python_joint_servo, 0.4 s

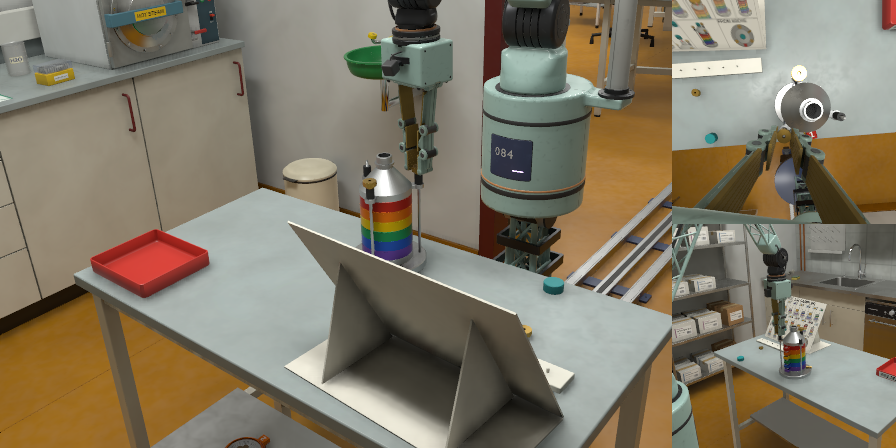R joints -8 29 115 0 35 21, 690 94 232, 0 0 -100, -22 -97 -1, 26. Torso joints 156. Base. Camera 1793 890 756, -66 -62 -44, -66 75 -6
arm.servo_j([-0.139, 0.513, 2.014, 0.008, 0.611, 0.358])
arm.gripper.move(0.026)
torso.move(0.156)
base.move(0.000, 0.000, 0.000)

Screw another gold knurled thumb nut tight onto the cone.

arm.servo_j([-0.140, 0.515, 2.010, 0.002, 0.620, 1.037])
arm.gripper.move(0.016)
